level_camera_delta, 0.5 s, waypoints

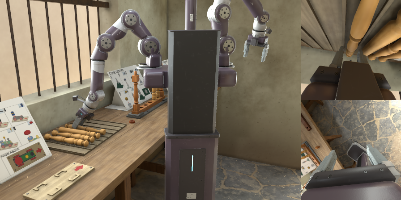R 582 165 1530, 1 96 27, 70 19 -69, 94. L -406 512 1407, -56 80 23, -38 0 -93, 44. Base. Camera 1378, 0 26 97, 100 1 0

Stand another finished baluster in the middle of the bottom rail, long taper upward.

R500500500 L501514500498500499500 B500500500
